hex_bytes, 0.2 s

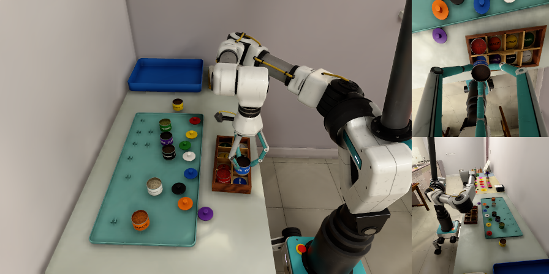R 120 638 586, 1 100 1, 67 -1 74, 42, tips 0 -25 199, 24 15 199, -25 15 199. Base. Camera 753, 0 67 74, 100 0 0

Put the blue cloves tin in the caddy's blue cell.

7FF7EF862800800800D8A800800800800800800800800800800800800
